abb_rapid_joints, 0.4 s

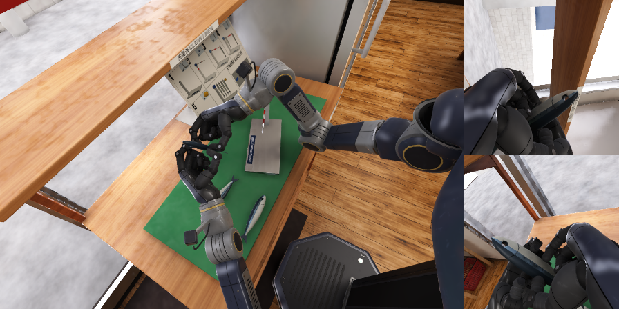R joints 14 57 -25 100 58 -86 69, 515 18 267, -12 88 -46, 99 6 -13, 12, tips 18 28 107, 17 65 108, 7 45 63, -10 43 56, -22 42 50. L joints 48 36 -75 108 61 -1 98, 518 18 291, 13 -80 58, -99 -6 14, 24, tips 16 -20 106, 16 -74 107, 6 -44 74, -10 -40 66, -21 -39 60. Torso joints 465. Base. Camera 262 223 695, 36 -43 -83, -85 -51 -10
T_ROB_R: MoveAbsJ [14.3,56.8,-25.2,100.3,58.4,-85.7,68.7], vmax, fine, tool0;
T_ROB_R: g_MoveTo 12.5;
T_ROB_R: Set_thumb [18.1,27.8,106.7];
T_ROB_R: Set_index [17.4,65.5,107.6];
T_ROB_R: Set_middle [6.7,45.1,63.0];
T_ROB_R: Set_ring [-9.9,43.3,55.6];
T_ROB_R: Set_little [-21.8,41.5,50.5];
T_ROB_L: MoveAbsJ [48.5,36.4,-75.0,108.3,60.6,-0.9,98.1], vmax, fine, tool0;
T_ROB_L: g_MoveTo 24.0;
T_ROB_L: Set_thumb [16.1,-19.6,106.2];
T_ROB_L: Set_index [16.4,-73.7,107.4];
T_ROB_L: Set_middle [6.2,-43.6,74.0];
T_ROB_L: Set_ring [-9.8,-40.0,66.2];
T_ROB_L: Set_little [-21.4,-39.0,59.7];
Set_torso [464.8];
Set_base [0.0,0.0,0.0];

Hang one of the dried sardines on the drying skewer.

T_ROB_R: g_MoveTo 0.0;
T_ROB_R: Set_thumb [17.9,34.0,104.2];
T_ROB_R: Set_index [18.3,59.4,104.8];
T_ROB_R: Set_middle [6.7,45.1,62.9];
T_ROB_R: Set_ring [-10.0,43.5,55.5];
T_ROB_R: Set_little [-21.4,41.6,50.4];
T_ROB_L: MoveAbsJ [47.4,35.2,-72.3,108.8,60.7,-4.2,98.3], vmax, fine, tool0;
T_ROB_L: g_MoveTo 15.9;
T_ROB_L: Set_thumb [17.0,-23.1,106.3];
T_ROB_L: Set_index [17.2,-64.9,107.4];
T_ROB_L: Set_middle [6.2,-43.5,73.3];
T_ROB_L: Set_ring [-9.8,-40.1,66.0];
T_ROB_L: Set_little [-21.2,-39.2,59.6];
Set_base [-0.3,-0.1,0.0];
